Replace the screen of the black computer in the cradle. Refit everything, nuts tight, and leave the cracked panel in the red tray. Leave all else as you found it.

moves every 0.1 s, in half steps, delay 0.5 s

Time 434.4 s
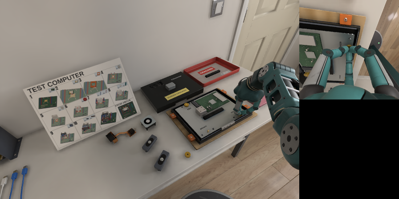C543 R585630358500600500497500400004t500489653i508505652m491505652e563562279

R500492500500500502500t500490500i516509502m485508502
R500488498500474502500i516509502m484509502
R500492500500440500500i505503499m495503499
R498496500502416500500i498499499m502499499
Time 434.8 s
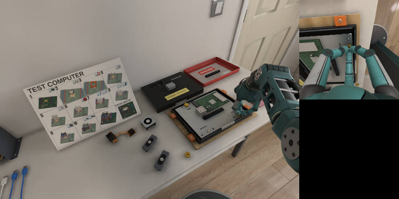C543 R585630358500600500487500401003t500489653i508505652m492505652e563562279

R500498500502400500500i495497499m504498499
R502498502502390500500i496498499
R503500505500386500500
R501500504500384500500
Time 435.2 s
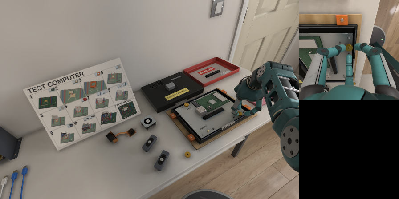C543 R585629358500600499499499400031t500480653i523513654m478513654e563562278

R502500502500386500500
R500502500500400500500
R500508498500442502500
R500514498
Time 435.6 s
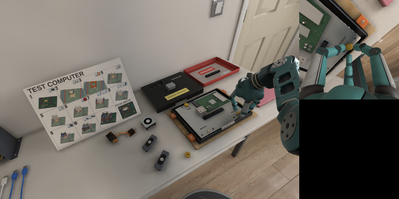C543 R585628358500600500566500425026t500479653i519511653m481511653e566562285

R500516500500498500500
R500514500
R500508500
hold
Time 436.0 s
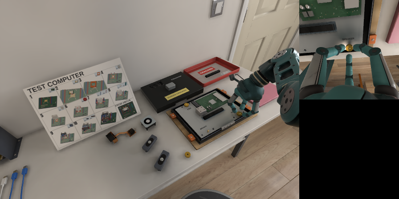C543 R585629358500600501600500490026t500479653i518511652m481511653e573559297

hold
R500500500498500500500t500501500i499499500m502499500
Rt500505500i496497500m505497500
hold
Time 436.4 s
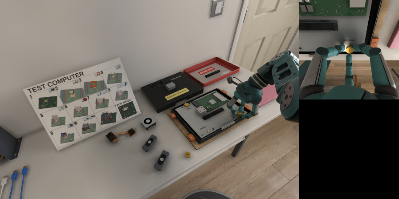C543 R585632358500600501600500494026t500479653i518511652m481511653e574559299

Rt500505500i495497500m502499499
Rt500505500i500500499
Rt500506497i491495495m510494495
hold
hold
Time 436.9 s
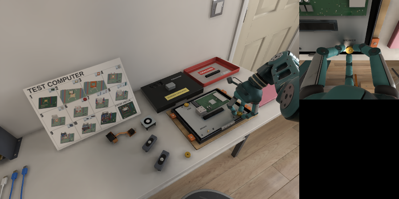C543 R585632358500600500600500493023t500481653i517510653m483510653e574559300

R500500502t500503499i494497498m508496497
R500496502t500501500i498499499m502499499
R500488502t500499500i501500500m499500500
R500482500i502501500m498501500
R500486500t500494500i505503500m495503500
Ri503502500m498501500
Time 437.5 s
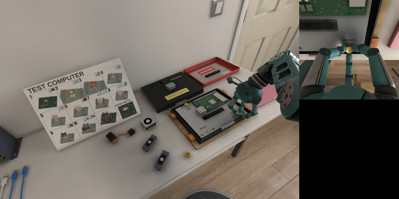C543 R585632358500600500600500493018t500485652i515509652m483510653e574559300

R500498500
hold
hold
hold
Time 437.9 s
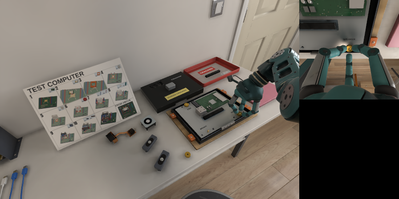C543 R585629358500600500600500494019t500484652i516509652m483510653e574559299

hold
hold
hold
hold
R500502500
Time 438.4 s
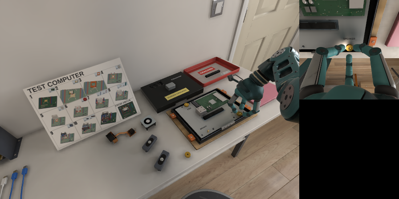C543 R585628358500600500600500494025t500479652i518510652m482511653e574559299

R500508500
R500514500
R500516500
R500516500
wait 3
R500502500t500502500i499499500m503499500
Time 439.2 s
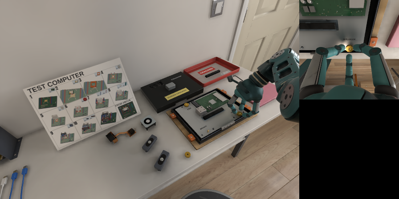C543 R585630358500600500600500494025t500479652i518510652m482511653e574559299

Rt500504500i497498500m504497500
Rt500504500m501500500
Rt500504500i497498500
Rt500504500i501500500
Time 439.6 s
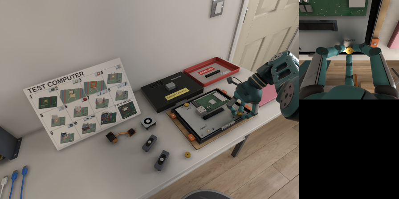C543 R585632358500600500600500494025t500479652i518510652m482511653e574558300

Rt500505498i493496497m509495496
Rt500516491i478487487m524486486
Rt500526483i467481474m536479473
R500502502502504500500t500526483i467481473m537479471
R498506500502530500500t500519487i473484477m527484478
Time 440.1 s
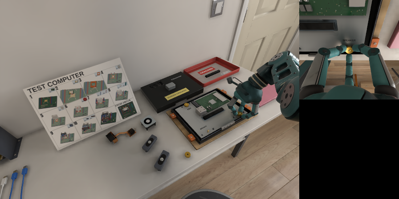C543 R585632358500600500600500493021t500483652i516509652m482510653e574558300

R498508502500560500500t500520487i472484477m528484477
R498508502500578500500t500520486i471483476m529483476
R498508502500580500500t500521486i470483475
R498508502500580500500t500522485i470483474m530482474
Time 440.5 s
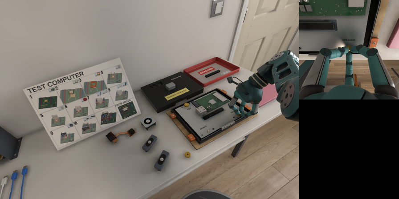C543 R585631358500600500600500493008t500490649i511507650m489506650e574558300

R498508502500582500500
R498508502502582500500
R498508502502576500500
R498508502502550500500
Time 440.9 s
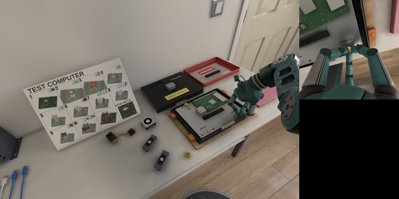C543 R585631358501600500588500453008t500490649i511506650m489507650e571560294

hold
hold
hold
R498486502t500519487i472484477m528484478
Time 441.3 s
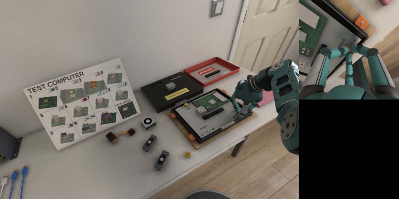C543 R585631358500600500549500413008t500490649i511506650m489507650e566562285

R492464498500500500500t500506495i486492490m514492490
R472452486500488502500t500490501i505503500m495503500
R448450468502474500500t500481505i515508504m483510505
R433478452500466500500m484509506
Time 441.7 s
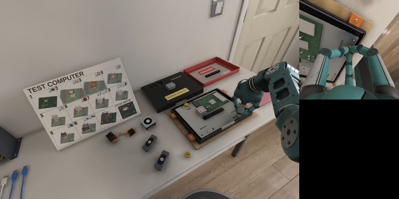C543 R585631358501600501536500407008t500490649i511506650m489507650e565562282

R431494452500464500500
R430502456500462502500t500497501
R431504458500462502500
R431502458500462500500
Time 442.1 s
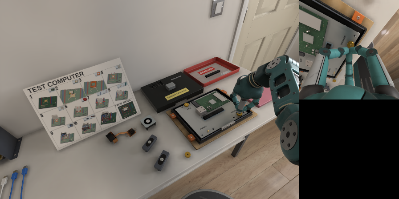C543 R582625356500600500541500409007t500486648i510506648m491505648e564562280

R430502454500462500500
R431502452500462502500
R430502454498462502500
R430502456498462502500
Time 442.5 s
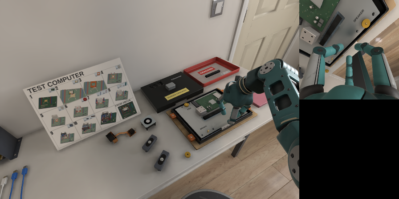C543 R567623346500600501564500423035t500474652i522513652m478513653e561562270

R429502458500462502500
R432502456500464502500
R430500454500464500500
R430500454500462500500
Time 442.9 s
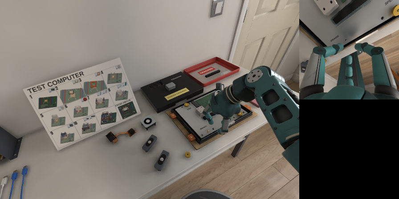C543 R554624338501600501581500441036t500474652i522513652m478513653e561561262

R432504456500462502500
R437520460500466502500
R446538466498472502500
R467548481498484502500
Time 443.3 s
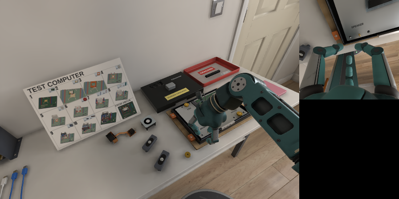C543 R539624329501600500594500465036t500474652i522513652m478513653e566560258

R487544495500494502500
R498528500
hold
hold
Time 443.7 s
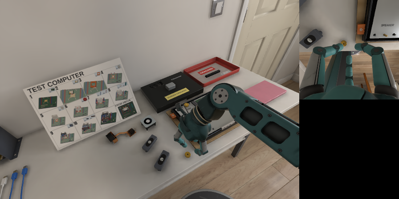C543 R524627318501600501600499494036t500474652i522513652m478513653e573560259

R502500500
hold
hold
hold
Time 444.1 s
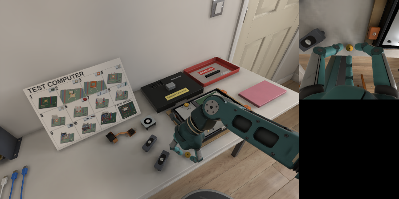C543 R521635317501600500600499499036t500474652i522513652m478513653e573560263

R500508500t500505500i496498500m505497500
R502516498
R502520500t500505500i496497500m505497500
R500518500t500505500i496497500m505497500
Rt500505500i496497500m505497500
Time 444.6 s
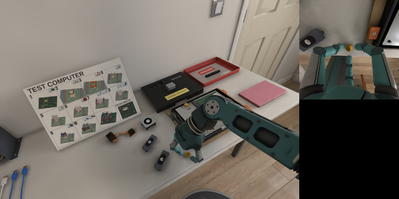C543 R521635317500600500600500499036t500474652i522513652m478513653e573560262

R500504500t500505500i495497500m505497500
Rt500505500i495497500m505497500
Rt500505498i494496497m507496497
Rt500513493i483490489m517490489
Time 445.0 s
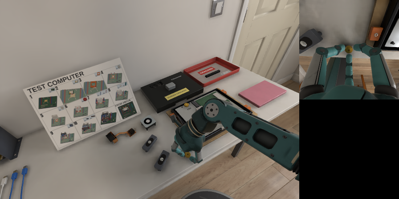C543 R521638317500600500600500499025t500479652i519511653m482510653e572560263

R500504502t500521487i474485481m527485480
Rt500522486i472484479m528484478
Rt500521487i473484480m527484479
Rt500520488m527484480
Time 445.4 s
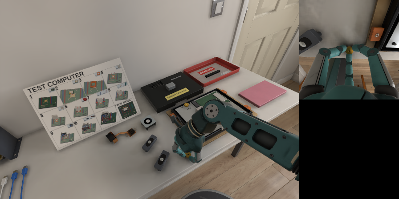C543 R521638317500600500600500499018t500483653i516509654m486508654e572560263

hold
hold
R500488500
R500476500
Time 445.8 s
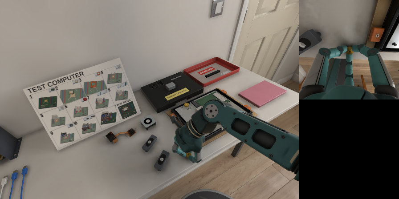C543 R521639317500600500600500499015t500485651i514508652m487508652e572560263

R500472500
R500474498
R500484500
R500494500
hold
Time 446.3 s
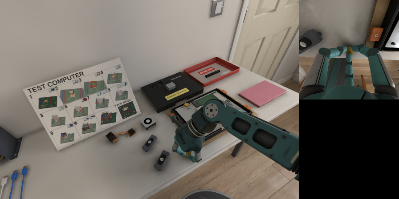C543 R521637317500600500600500499014t500485651i515508652m487507652e572560263

hold
R500478500
R502458502500502500500
R510454508500514500500
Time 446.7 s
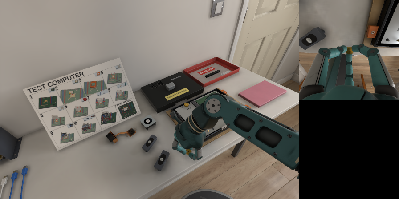C543 R521633317500600500600500499014t500485651i515508652m487507652e573560262

R519462516498526500500
R526478522498534500500
R527494524500536500500
R529502527500536500500
R529502527500536500500
